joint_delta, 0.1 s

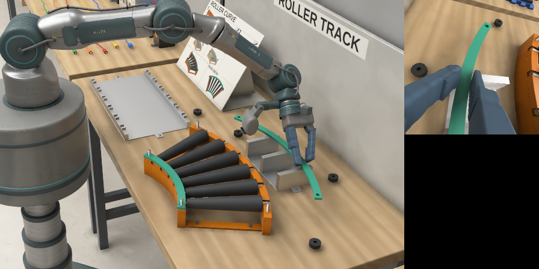R joints 36 75 50 -55 60 -69, 545 -594 925, -32 -64 -70, -90 44 1, 18. Torso joints 295. Base. Camera -552 -1433 1838, 56 64 -52, 77 -64 3

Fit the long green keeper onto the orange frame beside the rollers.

R501474520503503493482 B500500500
